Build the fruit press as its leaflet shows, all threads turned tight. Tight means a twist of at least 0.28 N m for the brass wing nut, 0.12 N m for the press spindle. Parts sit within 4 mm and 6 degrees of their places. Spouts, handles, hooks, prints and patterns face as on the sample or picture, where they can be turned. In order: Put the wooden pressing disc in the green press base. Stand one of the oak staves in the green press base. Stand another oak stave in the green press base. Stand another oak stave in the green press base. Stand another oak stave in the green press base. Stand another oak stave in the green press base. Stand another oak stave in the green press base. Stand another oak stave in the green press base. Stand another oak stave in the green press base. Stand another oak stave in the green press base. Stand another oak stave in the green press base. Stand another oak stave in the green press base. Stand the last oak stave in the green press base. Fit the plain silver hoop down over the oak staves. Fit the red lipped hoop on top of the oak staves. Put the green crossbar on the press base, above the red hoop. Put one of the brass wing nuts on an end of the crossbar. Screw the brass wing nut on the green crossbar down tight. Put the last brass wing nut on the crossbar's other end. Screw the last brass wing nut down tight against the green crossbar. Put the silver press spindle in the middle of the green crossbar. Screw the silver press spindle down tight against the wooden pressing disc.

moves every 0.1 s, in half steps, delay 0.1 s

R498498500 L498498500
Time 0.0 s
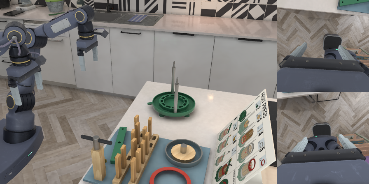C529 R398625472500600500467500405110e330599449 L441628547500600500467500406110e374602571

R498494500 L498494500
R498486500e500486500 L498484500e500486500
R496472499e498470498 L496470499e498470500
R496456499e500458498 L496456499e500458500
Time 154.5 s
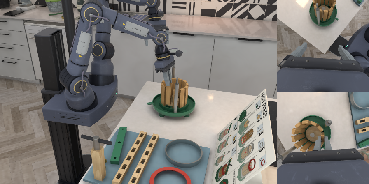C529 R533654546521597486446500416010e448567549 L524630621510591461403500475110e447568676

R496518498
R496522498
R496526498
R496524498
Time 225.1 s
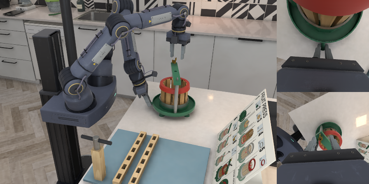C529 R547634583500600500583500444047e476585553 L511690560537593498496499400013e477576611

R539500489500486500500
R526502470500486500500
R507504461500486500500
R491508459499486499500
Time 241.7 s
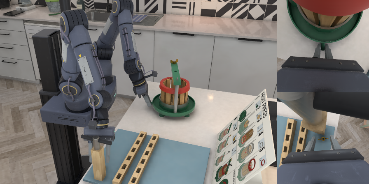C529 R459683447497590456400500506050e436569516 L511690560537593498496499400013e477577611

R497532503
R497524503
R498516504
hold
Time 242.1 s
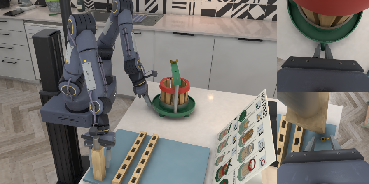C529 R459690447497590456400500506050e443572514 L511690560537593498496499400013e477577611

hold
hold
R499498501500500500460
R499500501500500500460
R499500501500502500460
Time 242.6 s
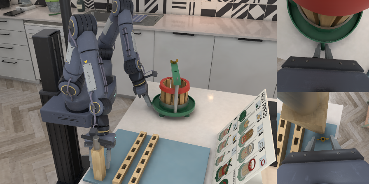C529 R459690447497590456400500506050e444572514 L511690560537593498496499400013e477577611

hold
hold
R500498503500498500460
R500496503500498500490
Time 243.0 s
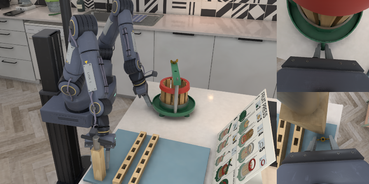C529 R459691447497590456400500507041e445573514 L511690560537593498496499400013e477577611

R499494501500500500490
R497486503499500499490
R498476504
R501464504500500500500
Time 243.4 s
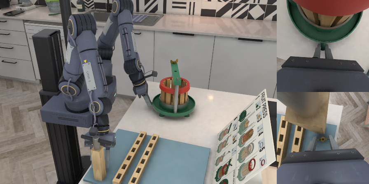C529 R459689447498590456400500506041e444572514 L511690560537593498496499400013e477577611

R507456507
R525452518
R546454531
R565456543
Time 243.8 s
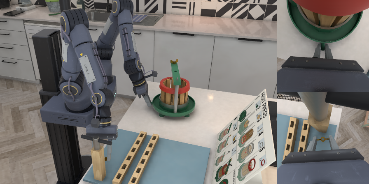C529 R463680449497590456400500506041e436569517 L511690560537593498496500400013e477577611

R578456551500498500500
R583454559
R583454565500496500500
R576454569
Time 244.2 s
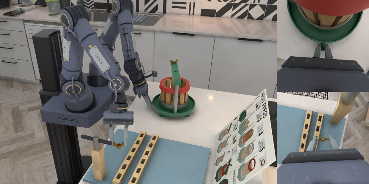C529 R479671460498590456400500506041e435567523 L511690560537593498496500400013e477577611

R575452575500496500500
R570454574500496500500
R571454579
R568454579499496499500
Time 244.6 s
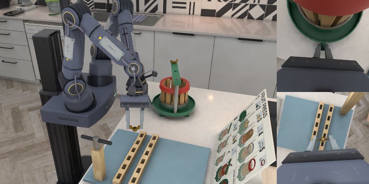C529 R495662475499590456400500503041e436566528 L511690560537593498496500400013e477577611

R564454580
R564452583500496500500
R564454583500496500500
R562456581500496500500
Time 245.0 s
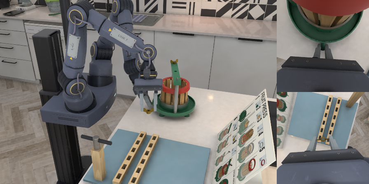C529 R508653491500590456400500500041e440565535 L511690560537593498496500400013e477577611

R561454583500496500500
R559454584
R559454584501496499500
R559454584
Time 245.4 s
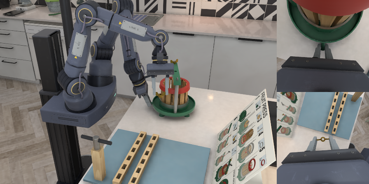C529 R521643508501590456400500498041e446567543 L511690560537593498496500400013e477577611

R559454584500496500500
R557456584
R557458581
R547464568499498499500
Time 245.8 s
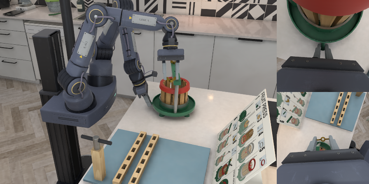C529 R534634525502590456400500496041e454570551 L511690560537593498496500400013e477577611

R534472551
R521486535
R511498517
hold
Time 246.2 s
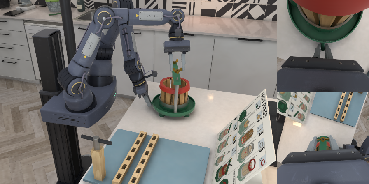C529 R541630535502590456400500495041e460574557 L511690560537593498496500400013e477577611

R499500501
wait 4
R496498501
R494498500
hold
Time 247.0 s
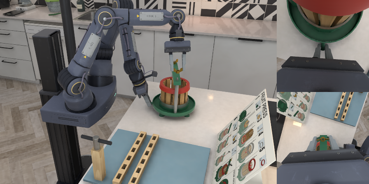C529 R541630535503590456400500495041e461575557 L511690560537593498496500400013e477577611

hold
R499500501
hold
R499500501
R499504501
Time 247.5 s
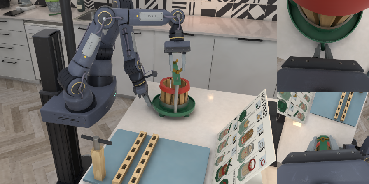C529 R541631535503590456400500495041e461574557 L511690560537593498496500400013e477577611

R499512501
R497520503
R498522504
R498518504
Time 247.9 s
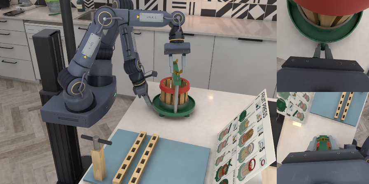C529 R541633535502590456400500495041e461575557 L511690560537593498496500400013e477577611

R499516501
R499514501
R499512501
R497510503
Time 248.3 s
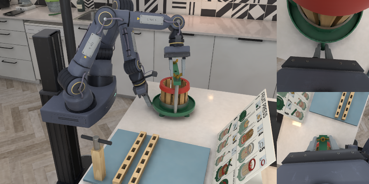C529 R541637535503590456400500495041e461575558 L511690560537593498496500400013e477577611

R497506503500510500500
R497502503503528500500
R496500504501546499500
R496500504501558499500
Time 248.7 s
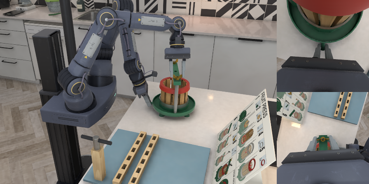C529 R541638535499590456400500503041e464576558 L511690560537593498496500400013e477577611

R496500504501564499500
R496500504500566500500
R496500504500568500500
R496500504501568499500
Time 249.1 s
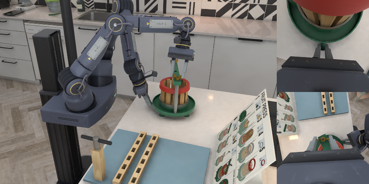C529 R541638535480590460411500545041e474585560 L511690560537593498496500400013e477577611

R496500504501564499500
R496500504500552497500
R496500504500532497500e519522496
hold
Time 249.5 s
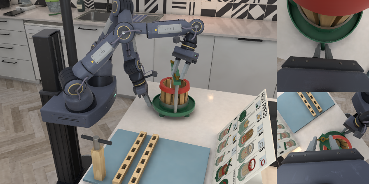C529 R540638535466590473438500579041e482593557 L511690560537593498496500400013e477576611

hold
hold
R496500504499500499510
hold
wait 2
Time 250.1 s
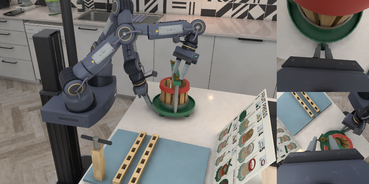C529 R540638535464590475443500582041e483594557 L511690560537593498496500400013e477577611

hold
hold
hold
R499498501
R499496501507482499500
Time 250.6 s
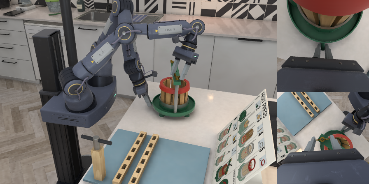C529 R540639535465590474443501582051e483594557 L511690560537593498496500400013e477577611

R499496501517448498500
R499496501524422497500
R500496503526412495500
R500496503527412494500
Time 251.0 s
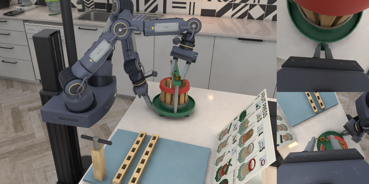C529 R540638535474593474420494560051e477587557 L511690560537593498496500400013e477577611

R500496503528412495500
R500496503527412497500
R501498501527412497500
R499496501528410495500
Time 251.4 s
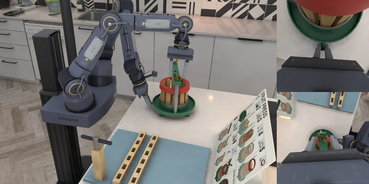C529 R541638536491598482400491500051e467578550 L511690560537593498496499400013e477577611

R499496501528412495500
R500496503521432496500
R500498503511464498500
hold
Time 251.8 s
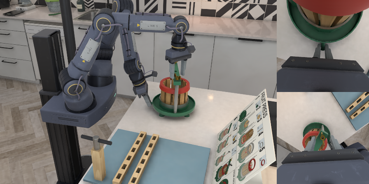C529 R541637535500600499417500444051e462575540 L511690560537593498496499400013e477577611

hold
hold
hold
R497488500499504501496
R496478498497506503500
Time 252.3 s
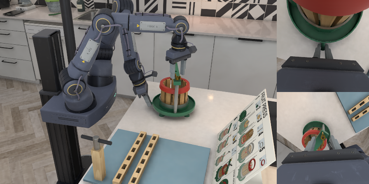C529 R541637536501600500420501440051e462575539 L511690560537593498496499400013e477577611

R495480489
R494492476500498500500
R498498463500492500500
R498498460500490500500
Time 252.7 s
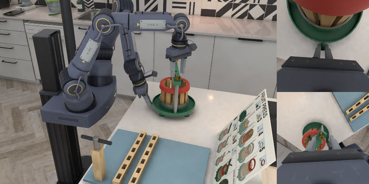C529 R540634533500600499419500441047e462575538 L511690560537593498496499400013e477577611

R487498463500490500500
R470498468500488500500
R458500487500488500500
R456504506500488500500
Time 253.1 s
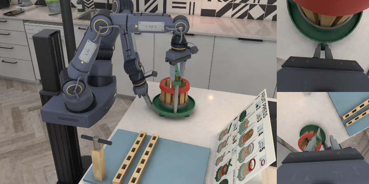C529 R538634525500600500424500435047e460574534 L511690560537593498496499400013e477577611

R462510524500488500500
R471514533500488500500
R483512540499490501500
R496506545500490500500
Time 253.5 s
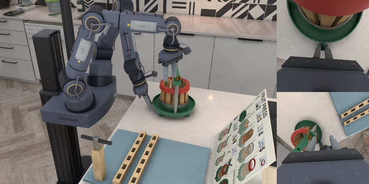C529 R531637528500600500430500429047e453570533 L511690560537593498496499400013e477577611

R516502540500488500500
R533500529500488500500
R545500513500488500500
R547500497500488500500
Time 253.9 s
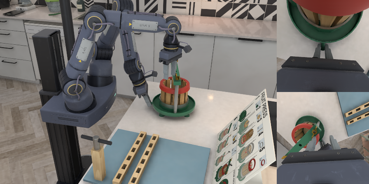C529 R533638535499600499435499424046e455571536 L511690560537593498496500400013e477577611

R540500479500490500500
R534500469499490499500
R521498458499488499500
R503498453500488500500
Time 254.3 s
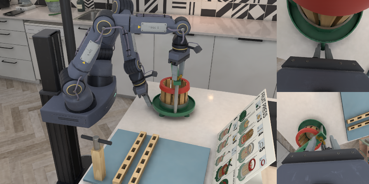C529 R542638532499600499442499419047e464576536 L511690560537593498496499400013e477577611

R482498460501490499500
R466498469499490499500
R457498486499488499500
R453498503500488500500
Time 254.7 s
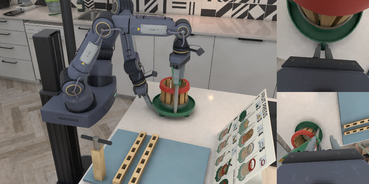C529 R540638524500600500449500414047e462575532 L511690560537593498496499400013e477577611

R458498520500488500500
R466498531499488501500
R482498542499488501500
R498500548501488501500
